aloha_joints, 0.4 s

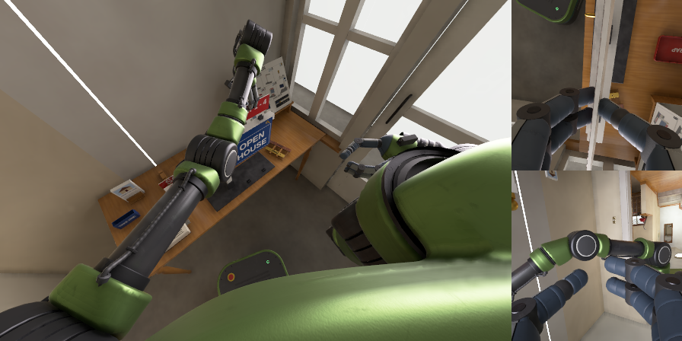R joints 80 15 141 114 -108 -118, 248 -325 1275, 18 97 -16, -98 19 1, 16, tips 0 -17 145, 12 16 146, -12 16 146. L joints -39 70 49 -28 -100 -130, 652 -194 1177, -13 -4 -99, 92 36 -14, 0, tips 0 8 145, 12 -7 146, -12 -7 146. Torso joints 628. Base. Camera 98 -27 1619, 50 -18 -85, -34 -94 0
[-0.676, 1.222, 0.853, -0.490, -1.749, -2.268, 0.00, 0.000, 0.008, 0.145, 0.012, -0.007, 0.146, -0.012, -0.007, 0.146, 1.391, 0.260, 2.454, 1.983, -1.889, -2.068, 0.13, 0.000, -0.017, 0.145, 0.012, 0.016, 0.146, -0.012, 0.016, 0.146, 0.628, 0.000, 0.000, 0.000]

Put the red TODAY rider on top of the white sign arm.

[-0.677, 1.219, 0.844, -0.488, -1.746, -2.262, 0.00, 0.000, -0.015, 0.132, 0.012, 0.014, 0.135, -0.012, 0.013, 0.135, 1.392, 0.260, 2.453, 1.983, -1.890, -2.068, 0.13, 0.000, -0.018, 0.145, 0.012, 0.016, 0.146, -0.012, 0.016, 0.146, 0.628, 0.000, 0.000, 0.000]
